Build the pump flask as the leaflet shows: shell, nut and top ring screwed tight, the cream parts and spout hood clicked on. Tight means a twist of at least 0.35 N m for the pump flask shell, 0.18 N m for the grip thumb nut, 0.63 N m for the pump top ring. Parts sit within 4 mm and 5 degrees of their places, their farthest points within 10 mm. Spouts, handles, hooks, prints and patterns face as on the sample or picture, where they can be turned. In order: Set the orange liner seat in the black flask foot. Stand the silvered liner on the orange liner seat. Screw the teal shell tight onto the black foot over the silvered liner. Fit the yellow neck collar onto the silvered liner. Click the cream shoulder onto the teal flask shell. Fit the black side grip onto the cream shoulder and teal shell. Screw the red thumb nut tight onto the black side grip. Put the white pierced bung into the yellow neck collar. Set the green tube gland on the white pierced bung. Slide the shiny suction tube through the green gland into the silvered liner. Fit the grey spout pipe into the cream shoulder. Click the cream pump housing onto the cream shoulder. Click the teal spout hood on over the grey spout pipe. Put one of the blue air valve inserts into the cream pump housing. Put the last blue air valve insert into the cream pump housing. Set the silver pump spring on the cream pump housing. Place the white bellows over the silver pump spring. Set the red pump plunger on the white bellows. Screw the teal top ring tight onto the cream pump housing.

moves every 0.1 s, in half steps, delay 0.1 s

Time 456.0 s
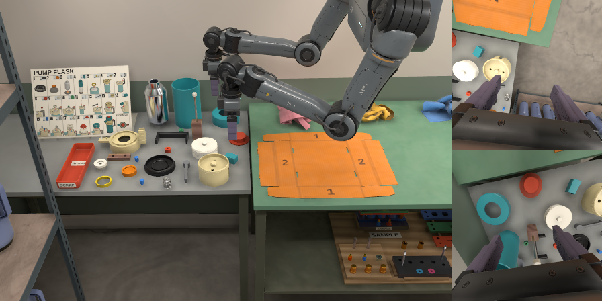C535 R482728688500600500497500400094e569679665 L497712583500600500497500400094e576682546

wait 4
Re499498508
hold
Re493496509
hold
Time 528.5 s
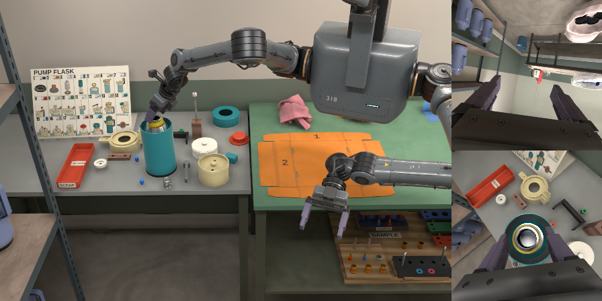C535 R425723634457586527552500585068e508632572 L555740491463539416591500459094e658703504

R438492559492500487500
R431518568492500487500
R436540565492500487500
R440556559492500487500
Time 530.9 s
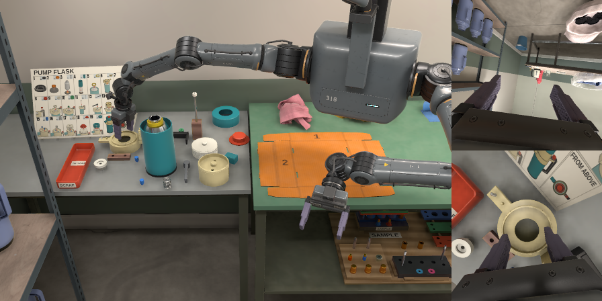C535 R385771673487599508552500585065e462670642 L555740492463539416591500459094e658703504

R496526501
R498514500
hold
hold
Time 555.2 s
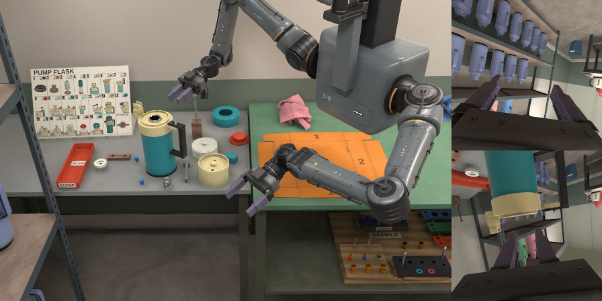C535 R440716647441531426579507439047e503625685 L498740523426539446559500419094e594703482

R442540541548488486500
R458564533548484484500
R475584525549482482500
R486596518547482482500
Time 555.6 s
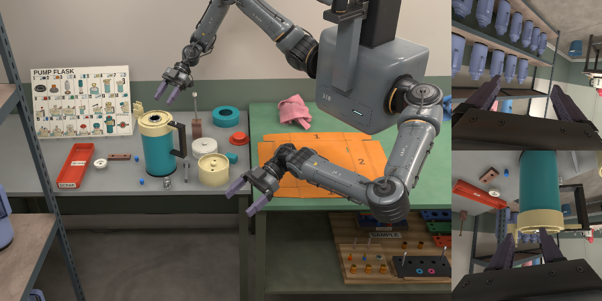C535 R430727655454563437587517453047e496625671 L498740523426539446559500419094e594703482

R494600515545480481500
R501600512541480481500
R501600510539478481500
R505600509537478480500
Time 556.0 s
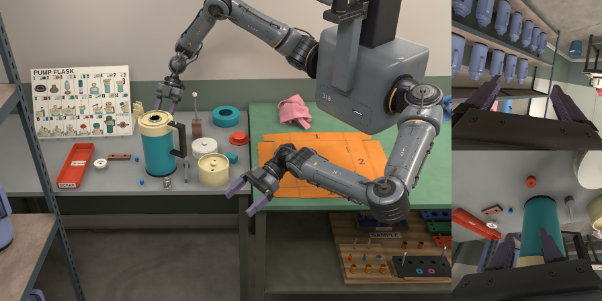C535 R428749658474586456595515473047e486637657 L498740523426539446559500419094e594703482

R507596507535478480500
R505584507531480482500e471576438
R505572507524484483500e477580439
R503552504518488488500e485566458
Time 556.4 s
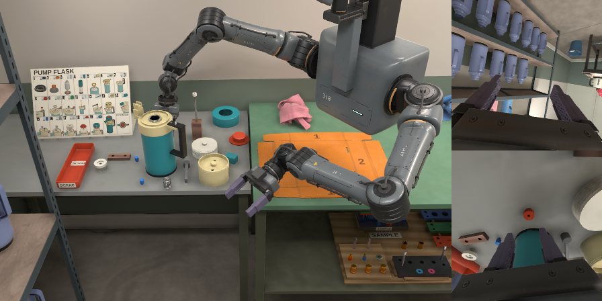C535 R429770660493597476600505492047e480654644 L498740523426539446559500419094e594703482

R504532502511492491500e493542475
R502514502
hold
R500500500
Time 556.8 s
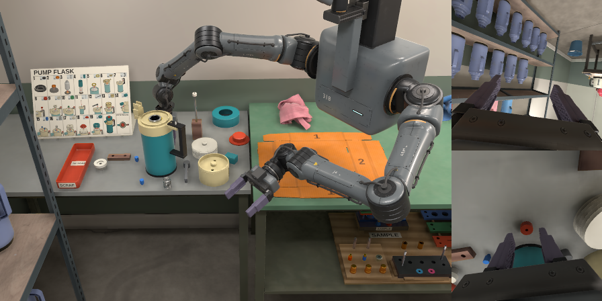C535 R430776661500598483600500497047e479659641 L498740523426539446559500419094e594703482

hold
R500502500
R500514498e497520494
R500526496e496536483
R503530492e496542483
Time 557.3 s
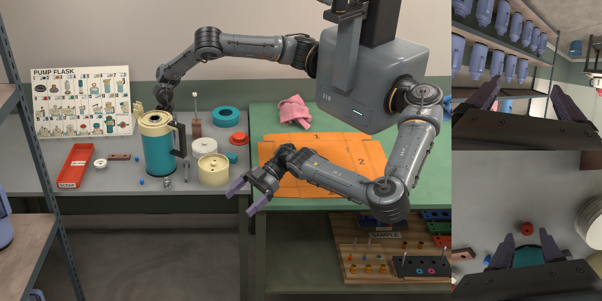C535 R430778660500598483600500497047e478663639 L498740523426539446559500419094e594703482

R501528494e498538486
R500516498
R500504500
hold
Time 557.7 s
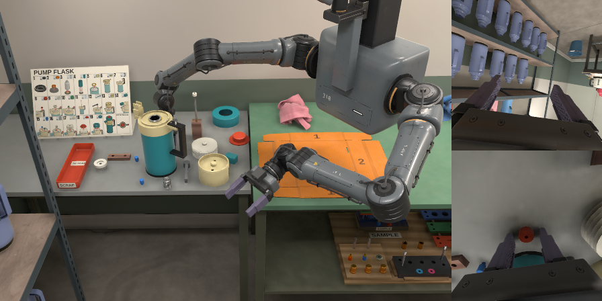C535 R430783659500598483600500497047e478668637 L498740523426539446559500419094e594703482

hold
R500500500500498500477
hold
hold
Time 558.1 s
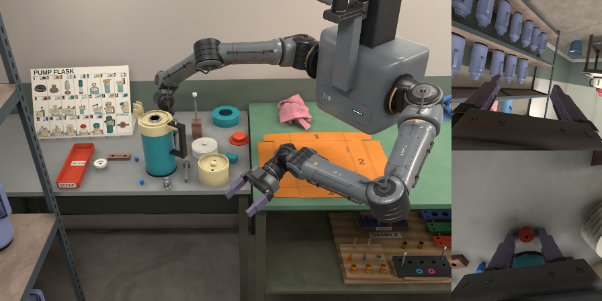C535 R430783659500598483600500498047e478668637 L498740523426539446559500419094e594703482

hold
hold
hold
R500498500
R502486498
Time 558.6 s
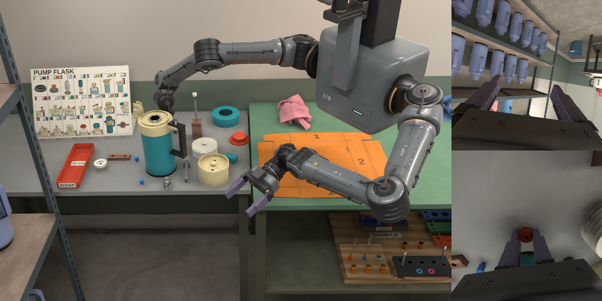C535 R430783660500598483600500498025e478668637 L498740523426539446559500419094e594703482

R506470499
R516452500500498500500
R532438498500496500500
R547424498500494500500
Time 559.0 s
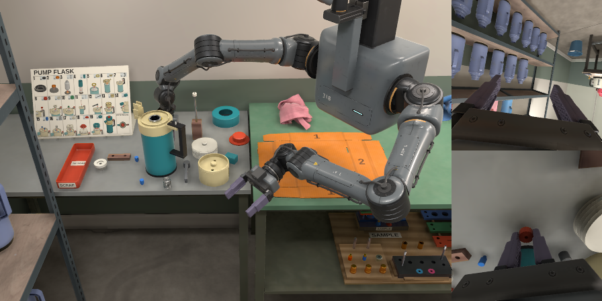C535 R433775659500598483600500499025e480660633 L498740523426539446559500419094e594703482

R557414497500492498500
R559410497500492498500
R557408495500492500500
R552408486500492500500
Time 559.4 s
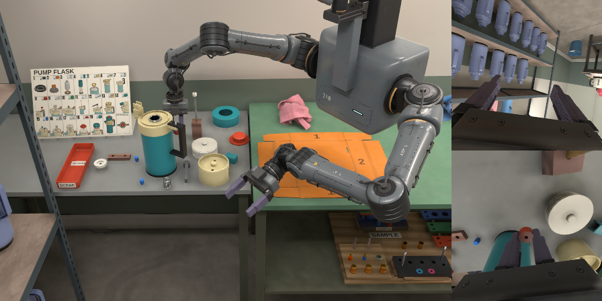C535 R446755659500598483600500504025e488644623 L498740523426539446559500419094e594703482

R544408471500492498500
R530412453500490498500
R514416437500490498500
R497426425500490498500
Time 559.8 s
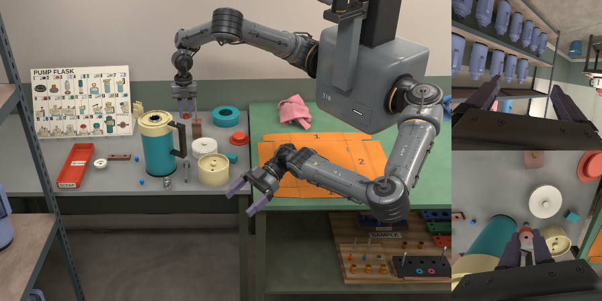C535 R454735651501599483599501511025e499631613 L498740523426539446559500419094e594703482

R486438416500490498500e549456480
R481446411498492498500e545454494
R475450412500494500500e535468492
R476464418500492500500
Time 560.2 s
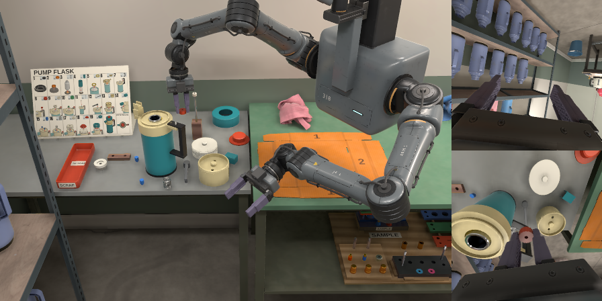C535 R451721632503599483598500517025e509623609 L498740523426539446559500419094e594703482

R480482431498492500500
R487502456498494500500
R495514477500496500500
R499512492
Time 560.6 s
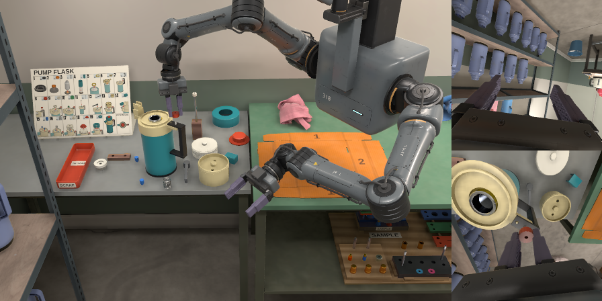C535 R447719619504598483597500523025e510624607 L498740523426539446559500419094e594703482

hold
hold
hold
R500510500
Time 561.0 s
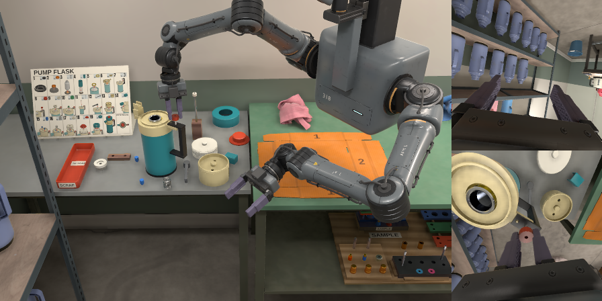C535 R447720619504599483597500523025e510624607 L498740523426539446559500419094e594703482

R500518500
R500518500
R500516500
R500510500
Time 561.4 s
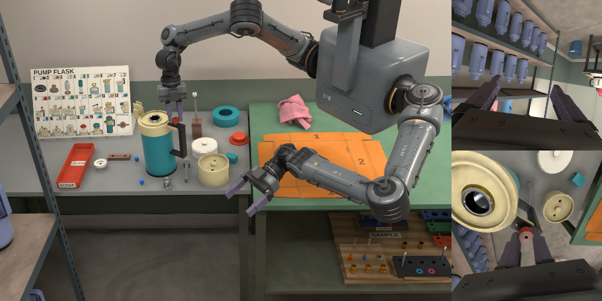C535 R447724619504598483597500523025e509626606 L498740523426539446559500419094e594703482

hold
hold
R498500500500500500511 L494500513502504498460
R498500500500496502500 L486498529502510496460
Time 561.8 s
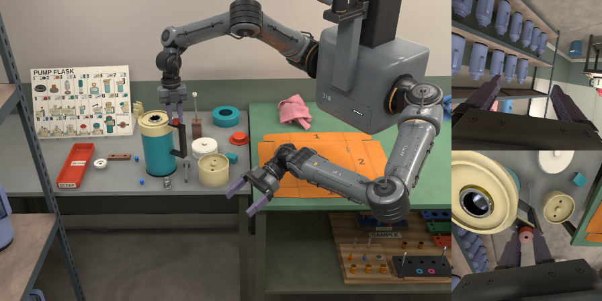C535 R447724619504598483597500523025e509626606 L498740524425540447558500418094e594704483

R498500502501474504500 L478498546505518495460
R498500502503448508500 L470498561507526493500
R498500502502420514500 L464498576507532493500
R500502500502398516500e510510481 L461496588507536495461
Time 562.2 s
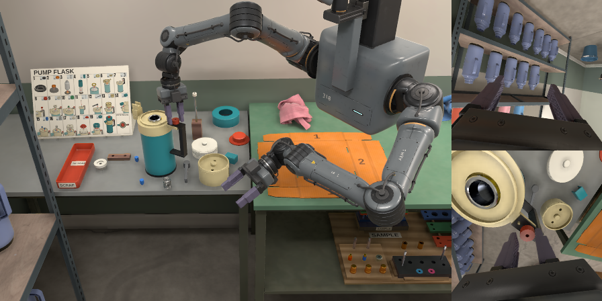C535 R447724619504599486582505557036e509629603 L492739537419546463542501409068e593712487

R500502500504388517500e510506485 L458494592506538497500
R498500502504386515500e512502487 L458492592506538499500
R498500502504388513500 L459492590506538503500
R498500502504388513500e510508483 L461492590505538507500e464474512
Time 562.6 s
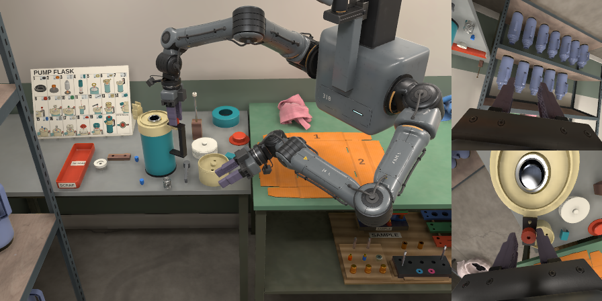C535 R447724619502600492509508599036e511631600 L482738558413548490514505401044e587716494

R500502502507386511500e510504485 L461490590503538508500e462468511
R500502502507386507500e508510485 L463490590503536510500e464474516
R500502502507386505500e508508487 L463490590504536515500e465478520
R500500502505386505500 L461490590504534517500e467484524
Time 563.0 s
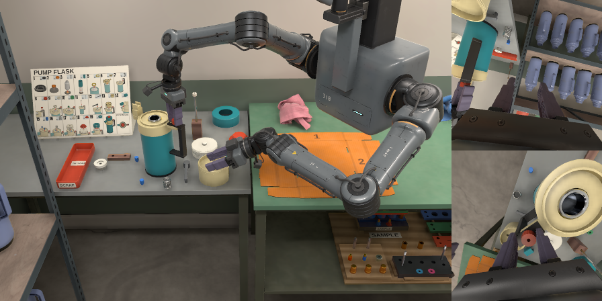C535 R446725620501600498429502570036e513632596 L474736578410540516486508401044e579710498

R500500502504388502500e505504493 L461488588504534519500e466490532
R500502500502388500500 L463488588503532523500e467498538
R500500500500386500500e500498500 L463488588505530527500e466502544
R500500500500386500500e500498500 L463488588505528527500e465506552
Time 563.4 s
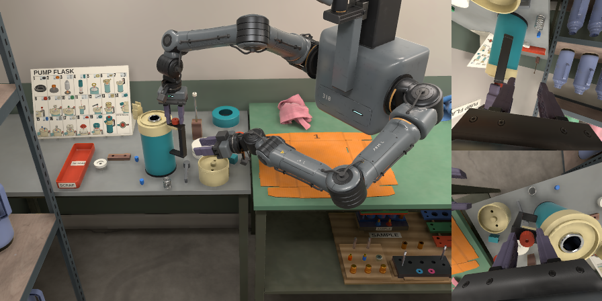C535 R446725620500600500400500490036e514633595 L465733598411524539461506408044e571709507

R500500500500386500500e500496502 L462488582505524527500e466508560
R500500500500386500500e500498502 L458490575503520525500
R500500500500386500500e500498502 L452498559502512514500
R500500500500386500500e500500500 L446502542
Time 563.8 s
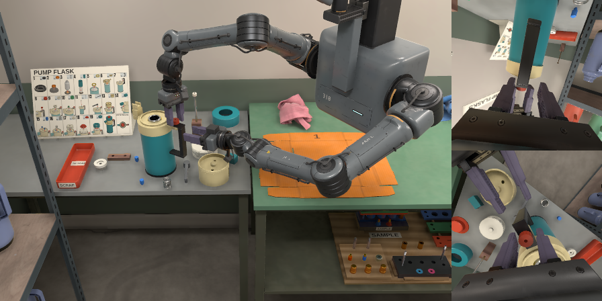C535 R446725620500600500444500417036e514633595 L455731615416509553447500415044e563711521

R500500500500386500500e500498500 L452504530500500502500
R500500500500392500500 L461506523
R502500500500412500500e499512492 L469506518
R500502498500436500500 L476504513
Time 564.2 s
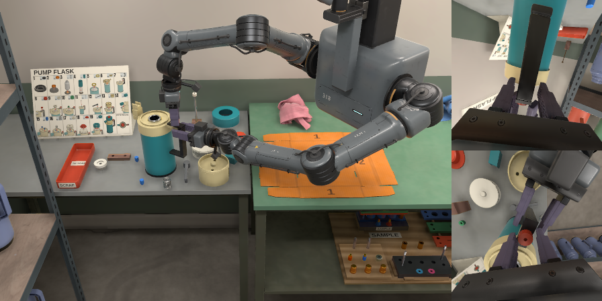C535 R447725620500600500520500402036e513634594 L446732620416508553447500415044e559710533

R500500500500466500500 L487500506
R500500500 L496500501
hold
L500500500
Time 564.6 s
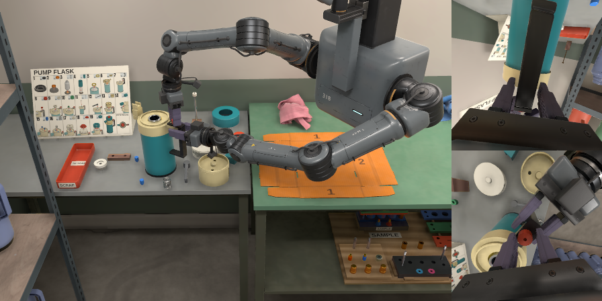C535 R446725620500600500535500406036e513635594 L444732621416508553447500415044e558710535

R500500502500506500486 L500498500500500500478
R500500500500526500500
R500500500500552500500
R500500500500580500500e504480513
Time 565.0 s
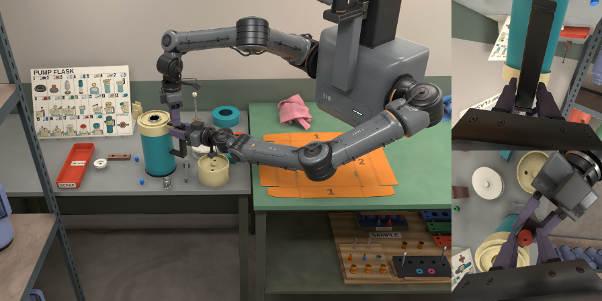C535 R446725620500600500514500401036e513634594 L444732621416508553447500415030e558710535

R500500500500598500500
R500500498500606500500
R500498498500608500500e504474519 L500500500500500500491
R500498500500608500500
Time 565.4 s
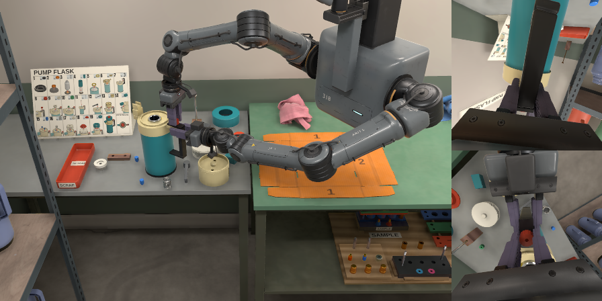C535 R446725620500600500439500421025e514629598 L444732621415508553447500415029e558710535

R500500500500606500500
R500500500500606500500e501474522
R500500500500608500500
R500500500500608500500
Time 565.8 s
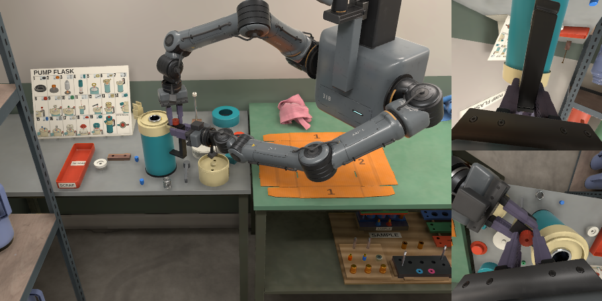C535 R446725620500600500402500480025e515625601 L444732621415508553447500415029e558710535

R502500500498608500500
R500500500498608500500e501474528
R500500500500606500500e501482520
R500500500500606500500e501492510
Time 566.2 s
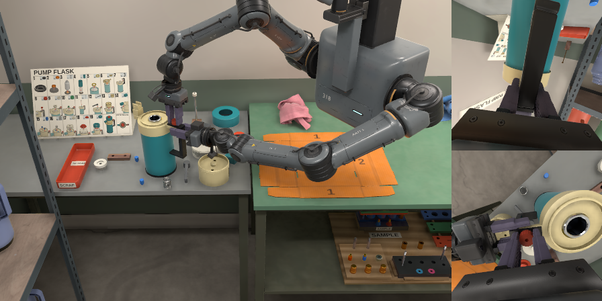C535 R446725620500600500426500567025e515620607 L444732621415508553447500415029e559710535

R502500500500608500500e500500502
R500500500500608500500e500500502
R500500500500606500500e500500502
R500500500500606500500e500500500
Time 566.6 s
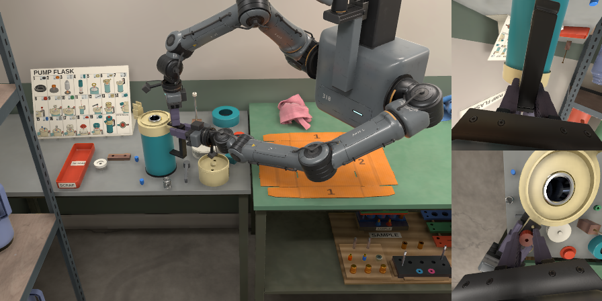C535 R446725620500600500500500600025e515619608 L444732621416508553447500415029e558710535

R500500500500608500500e500498502
R500500500500608500500e500500500
R500500500500608500500e500502496
R500500500500608500500e500500500
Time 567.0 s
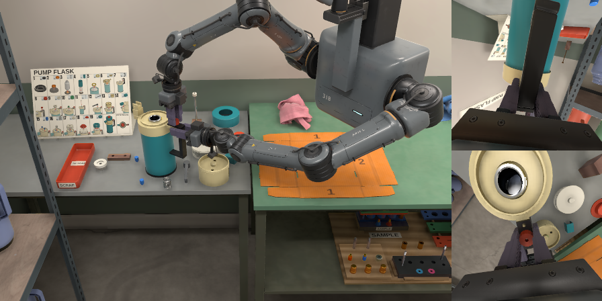C535 R446725620500600500574500567025e515619608 L444732621415508553447500415029e558710535

R500500500500608500500e500500498
R500500500500606500500e500498500
R500500500500606500500e502498502
R500500500500606500500
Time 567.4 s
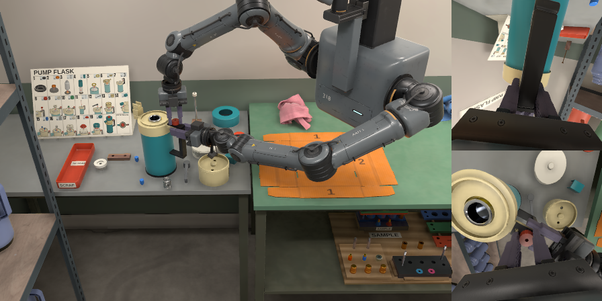C535 R446725620500600500600500491025e515619608 L444732621415508553447500415029e559710535

R500500500500602500500
R500500500500582500500
R500500500500560500500
R500500500500532500500
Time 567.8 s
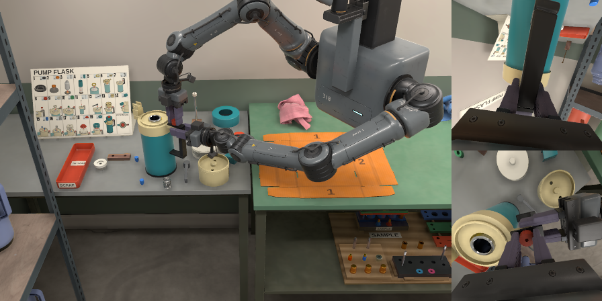C535 R446725620500600500575500434025e514616613 L444732621415508553447500415029e558710535

hold
hold
R500500500500474500511
R500500500500444500500
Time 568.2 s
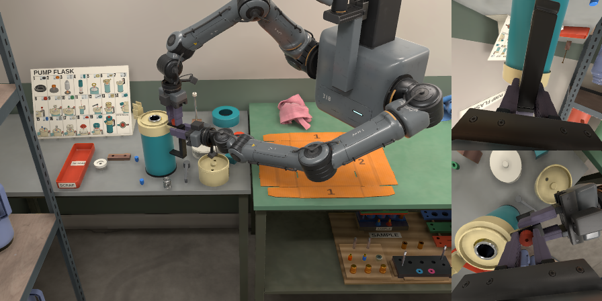C535 R446725620500600500578500437025e514616612 L444732621415508553447500415029e558710535

R500500500500418500500
R500500500500402500500
R500500500500394500500
R500500500500392500500
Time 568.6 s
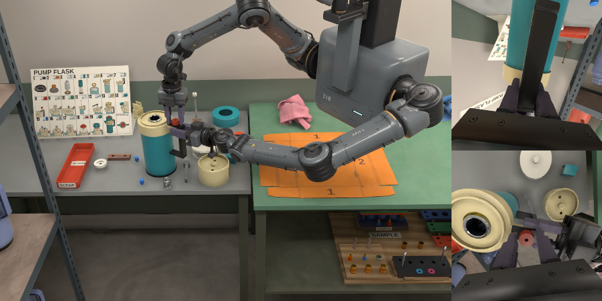C535 R447725620500600500600500503036e515620607 L444732621416508553447500415029e558710535

R500500500500394500500
R500500502500394500500
R500500500500392500500
R500500500500394500500
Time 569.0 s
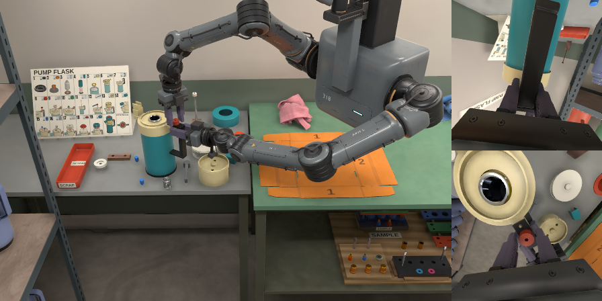C535 R447725620500600500565499576036e514626601 L444732621415508553447500415029e558710535

R498500500500394500500
R500500502500392500500e498518486
R500500500500392500500
R500500500500394500500
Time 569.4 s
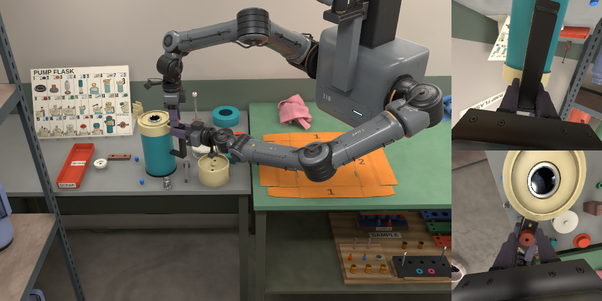C535 R447725620500600500488500599036e514631596 L444732621416508553447500415029e558710535

R500500500500394500500
R500500500498392500500e498504498
R500500500500392500500e498498502
R500500502500394500500e500494504
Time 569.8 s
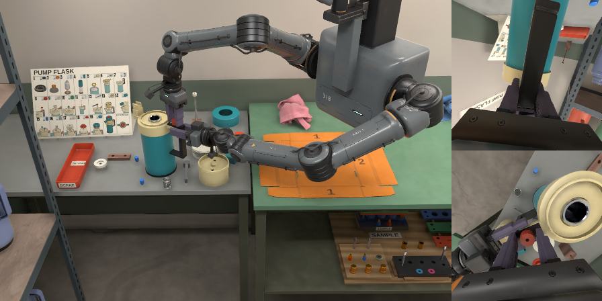C535 R446725620500600500419500558036e514633595 L444732621416508553447500415029e558710535

R500502500500392500500
R500500500500392500500e500498502
R500500500500392500500e501494504
R500498502500394500500e501494504
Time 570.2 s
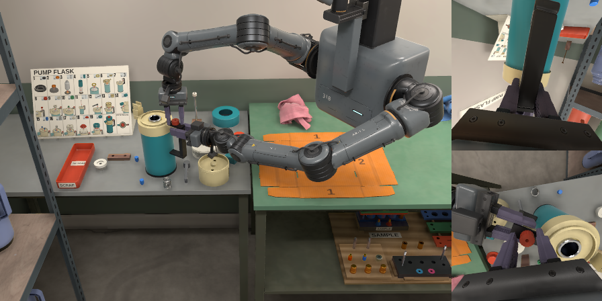C535 R446725620500600500402500479036e514633595 L444732621416508553447500415029e558710535

R500500500500394500500
R500500500500392500500e500502498
R500500500500392500500e500498502
R500498500500394500500e500496502
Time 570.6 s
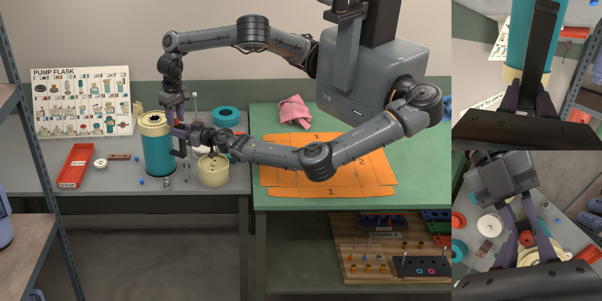C535 R447725620500600500449500414036e514633595 L444732621416508553447500415029e558710535

R500500500500394500500e500500500
R500500500500398500500
R500500500500418500500e499514492
R498500500500440500500e500502498
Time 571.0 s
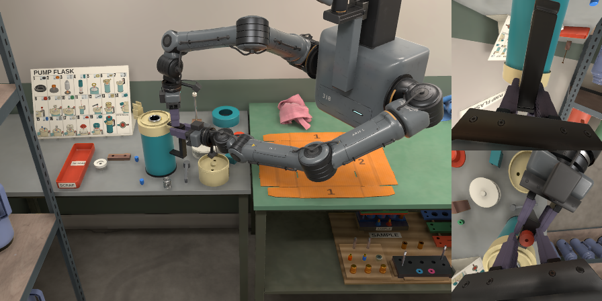C535 R447725620500600500521500402036e513635594 L444732621416508553447500415029e558710535

R500500500500468500500
R500500500
hold
R500500500500500500500
hold
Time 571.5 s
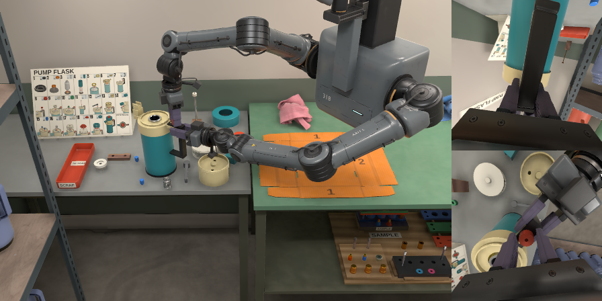C535 R447725620500600500535500406036e513635594 L444732621416508553447500415029e558710535

R500500500500504500487
R500500500500526500500e501490506
R500500500500554500500
R498500502500580500500
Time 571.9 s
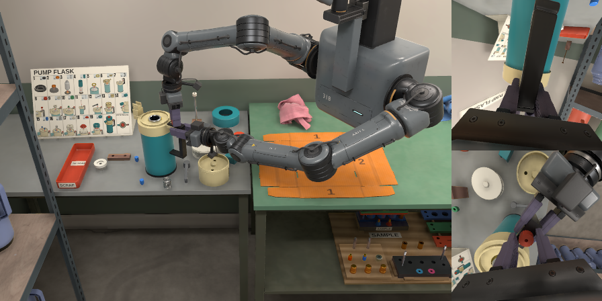C535 R447725620500600500514500401026e513633595 L444732621415508553447500415029e558710535

R500500500500598500500e504478515
R500500500500606500500
R500500500500608500496e504474519
R500500500500608500500
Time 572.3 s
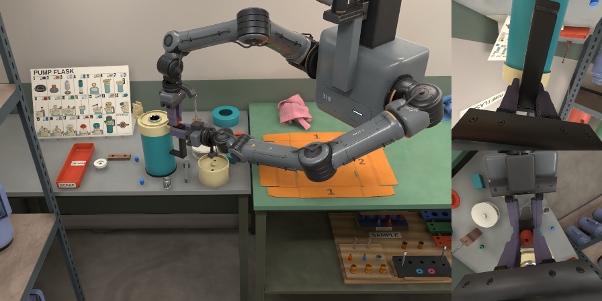C535 R446725620500600500439500421026e514628599 L444732621415508553447500415029e558710535

R500500500500606500500
R500500500500606500500e501476524
R500500500500608500500
R500500500500608500500
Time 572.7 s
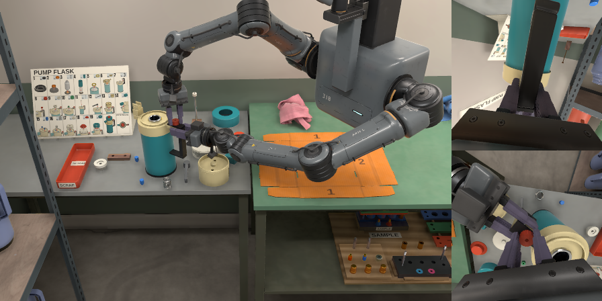C535 R446725620500600500400500491026e515623603 L444732621415508553447500415029e558710535

R500500500498608500500
R500500500498606500500
R500500500500606500500e500488516
R502500500500608500500e499496506
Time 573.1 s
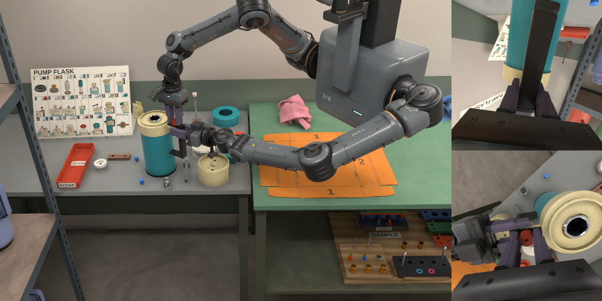C535 R446725620500600500426500567026e515619608 L444732621415508553447500415029e558710535

R502500500500608500500e498500500
R500500500500606500500e498502498
R500500500500606500500e498502498
R500500500500608500500e500498502
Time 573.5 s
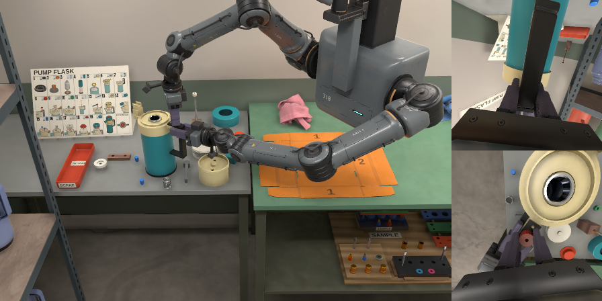C535 R446725620500600500500500600026e515619607 L444732621416508553447500415029e558710535

R500500498500608500500e500500500
R500500498498608500500e500500502
R500500498498606500500e500500502
R500500498500606500500e500502496
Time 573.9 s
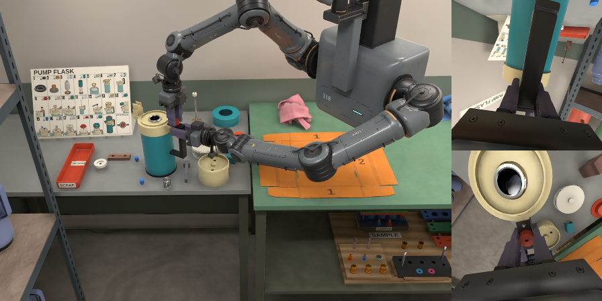C535 R446725620500600500574500568026e515619608 L444732621415508553447500415029e559710535

R500500498500608500500e500500500
R500500498500608500500e500498502 L498500502
R500500500500608500500
R500500500500606500500
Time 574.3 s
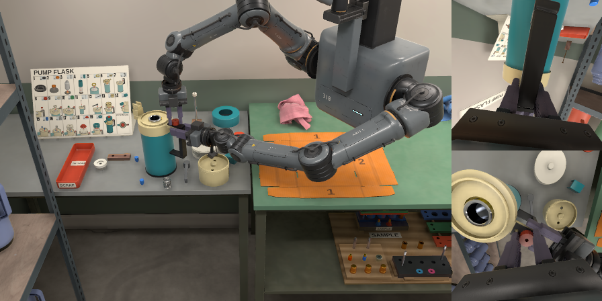C535 R446725620500600500600500491026e514619609 L444732621415508553447500415029e559710535

R500500500500600502500
R500500498500582502500
R500500500500560500500
R500500500498532500500
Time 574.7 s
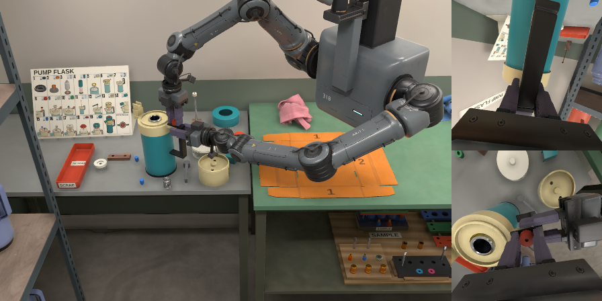C535 R447726620500600500575500434026e514615614 L444732621415508553447500415029e559710535

hold
R500500500500502500500
hold
hold
